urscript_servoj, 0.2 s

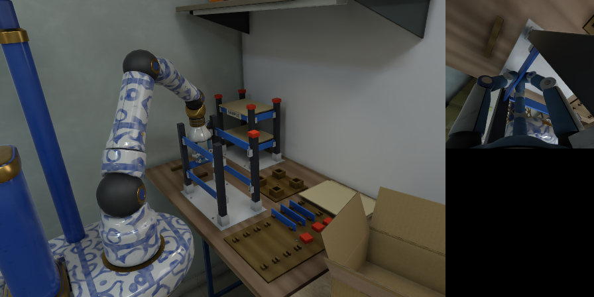R joints -48 34 -11 92 7 54 125, 442 326 118, 1 0 -100, 1 -100 0, 1, tips 0 -12 146, 6 4 146, -6 4 145. Torso joints 575. Base. Camera -59 -692 649, 47 79 -40, 84 -53 -7
servoj([-0.8451, 0.5923, -0.1872, 1.6091, 0.1160, 0.9442, 2.1834])
rq_move(253)
set_thumb([0.000, -0.012, 0.146])
set_index([0.006, 0.004, 0.146])
set_middle([-0.006, 0.004, 0.145])
set_torso([0.575])
set_base([0.000, 0.000, 0.0000])

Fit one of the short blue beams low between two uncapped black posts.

servoj([-0.8432, 0.6068, -0.1868, 1.6202, 0.1199, 0.9194, 2.1840])
rq_move(255)
set_thumb([0.000, 0.001, 0.140])
set_index([-0.009, -0.006, 0.135])
set_middle([0.008, -0.004, 0.136])
set_base([0.000, 0.000, 0.0002])
